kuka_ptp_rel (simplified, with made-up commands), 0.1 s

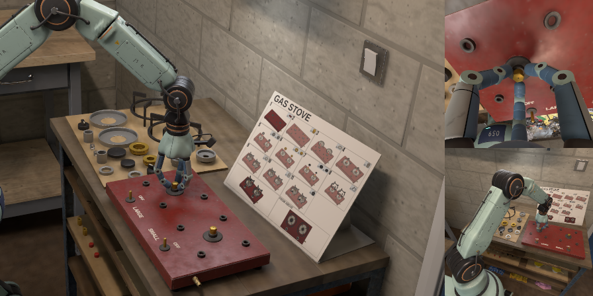R joints 27 34 90 5 49 104, 474 -250 78, 0 0 -100, -69 -72 0, 22, tips 0 -19 146, 17 8 147, -15 10 146. Torso joints 273. Base. Camera -149 -1677 988, 42 79 -46, 90 -44 7

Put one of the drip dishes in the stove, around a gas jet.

GRIP(26.6)
